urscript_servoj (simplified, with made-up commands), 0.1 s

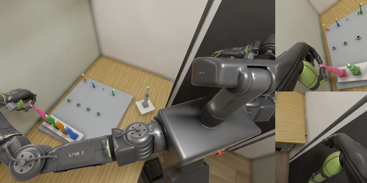R joints 69 105 -29 137 -70 79 -156, 283 -319 350, 1 0 -100, 96 29 1, 96, tips 15 -12 123, 21 106 124, 4 106 125, -13 107 122, -28 104 102. L joints 68 87 -54 55 113 -83 -61, 390 642 236, 0 0 -100, -87 49 0, 2, tips 19 -33 107, 19 -55 109, 7 -45 62, -10 -43 56, -22 -41 51. Torso joints 422. Base. Camera -83 285 848, 54 -22 -81, -31 -95 5
right: servoj([1.2070, 1.8269, -0.5028, 2.3853, -1.2209, 1.3703, -2.7292])
right: rq_move(0)
right: set_thumb([0.015, -0.012, 0.123])
right: set_index([0.021, 0.106, 0.124])
right: set_middle([0.004, 0.106, 0.125])
right: set_ring([-0.013, 0.107, 0.122])
right: set_little([-0.028, 0.104, 0.102])
left: servoj([1.1926, 1.5120, -0.9496, 0.9602, 1.9780, -1.4429, -1.0637])
left: rq_move(250)
left: set_thumb([0.019, -0.033, 0.107])
left: set_index([0.019, -0.055, 0.109])
left: set_middle([0.007, -0.045, 0.062])
left: set_ring([-0.010, -0.043, 0.056])
left: set_little([-0.022, -0.041, 0.051])
set_torso([0.422])
set_base([0.000, 0.000, 0.0000])

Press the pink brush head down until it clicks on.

right: servoj([1.2050, 1.8219, -0.4975, 2.3845, -1.2220, 1.3749, -2.7257])
left: servoj([1.1901, 1.5050, -0.9526, 0.9505, 1.9742, -1.4437, -1.0693])
left: rq_move(254)
left: set_thumb([0.020, -0.049, 0.097])
left: set_index([0.024, -0.035, 0.095])
left: set_little([-0.021, -0.041, 0.051])
set_base([0.000, 0.000, -0.0001])
